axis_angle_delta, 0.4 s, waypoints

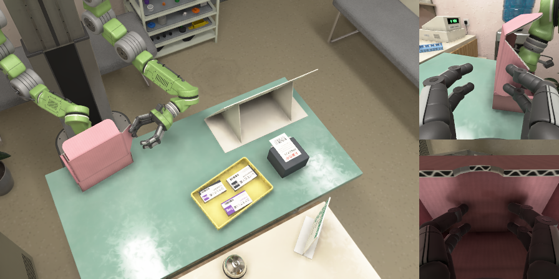R 486 -24 873, 25 6 -97, -18 98 1, 63, tips 19 -41 147, 18 38 147, -18 40 147, -18 -41 146. L 536 135 1010, 27 -95 -18, -96 -27 1, 52, tips 19 34 146, 18 -34 147, -18 -34 146, -18 33 146. Base. Camera 1343 -23 2266, -46 26 -85, 46 89 3

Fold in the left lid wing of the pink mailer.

right position: -0.1 -0.3 -1.7; rotation: -0.89 -0.23 -0.40 1.4; gripper: 7.0; thumb: 0.0 0.1 0.0; index: 0.0 0.9 0.2; middle: 0.0 0.0 0.0; ring: 0.0 0.0 0.0
left position: -2.1 -3.9 0.0; rotation: 0.00 -0.07 -1.00 5.3; gripper: 5.2; thumb: 0.0 0.1 0.1; index: 0.0 0.0 0.0; middle: 0.0 0.0 0.0; ring: 0.0 0.1 0.0
base: 0.0 0.0 0.0
